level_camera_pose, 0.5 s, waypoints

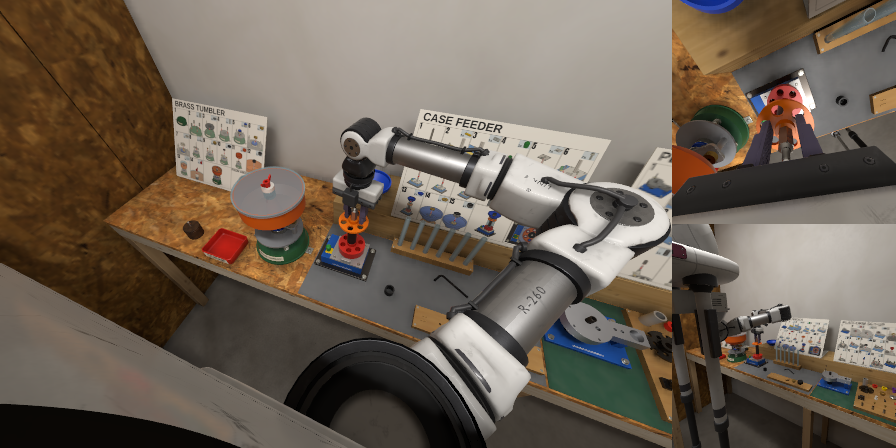R 51 482 432, 0 100 0, 86 0 -51, 32. Base. Camera 670, 0 77 64, 100 0 0
R513620358500600500586500449032 B500500500

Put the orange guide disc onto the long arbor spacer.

R513615358500600500586500449038
